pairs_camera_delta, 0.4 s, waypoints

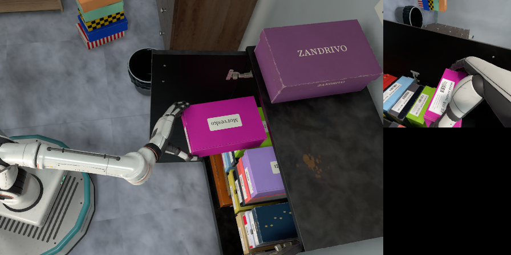R -5 23 1288, 81 3 58, -23 -90 37, 136, tips 22 -26 168, 30 159 171, 6 158 173, -17 164 162, -40 152 142. Base. Camera 1983, 12 -40 -91

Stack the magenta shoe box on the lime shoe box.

position x=+53 y=-2 z=+15 rotation rx=+0.2 ry=+0.8 rz=-0.3 thumb thumb_x=-4 thumb_y=+25 thumb_z=+6 index index_x=+1 index_y=-22 index_z=+7 middle middle_x=-2 middle_y=-13 middle_z=+2 ring ring_x=+0 ring_y=-5 ring_z=+2 | base forward=+0 left=+0 turn_left=+0.0
